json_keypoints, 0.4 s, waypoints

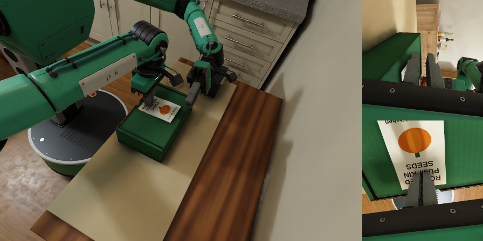R 538 -90 97, 1 0 -100, 1 -100 0, 3. L 658 -51 130, 4 -98 -20, -20 -21 96, 12. Base. Camera 759 -458 578, -17 58 -80, 89 43 13
{"right": {"points": [536.8, -89.4, 217.0, 537.4, -78.1, 97.0, 537.7, -101.6, 97.1]}, "left": {"points": [653.0, 66.0, 154.2, 654.7, -54.7, 145.0, 661.2, -48.0, 114.4]}, "base": [0.0, 0.0, 0.000]}

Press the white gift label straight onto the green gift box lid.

{"right": {"points": [576.6, -89.2, 221.0, 576.9, -75.6, 101.1, 577.0, -101.8, 101.0]}, "left": {"points": [654.5, 155.4, 194.1, 653.4, 31.9, 198.2, 665.5, 44.2, 141.3]}, "base": [0.0, 0.0, -0.001]}
